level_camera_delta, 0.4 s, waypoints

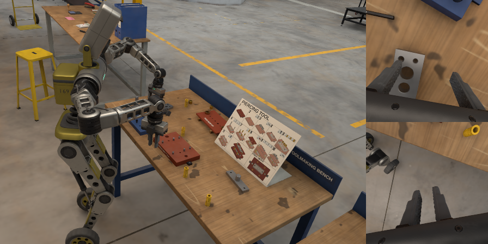R -49 840 1183, 0 100 0, 91 0 -42, 21. L -90 984 1839, -11 99 -13, -74 0 68, 86. Base. Camera 1032, 5 51 86, 99 -10 0

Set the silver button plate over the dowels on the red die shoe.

R500500500500500500500 L521484505500500500500 B500500500
